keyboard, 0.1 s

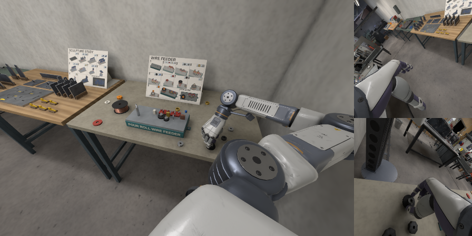R 166 484 392, 0 100 0, -73 0 -68, 17, tips 14 25 125, 15 69 126, 6 44 75, -10 40 66, -22 40 59. L -591 -67 -114, 0 100 0, 81 0 -58, 96, tips 15 12 123, 21 -106 124, 4 -106 125, -13 -107 122, -28 -104 102. Base. Head -55 40. Camera 508, 0 64 77, 100 0 0

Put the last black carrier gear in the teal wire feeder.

R> x2 thumb 0 4 0 index 1 -4 0
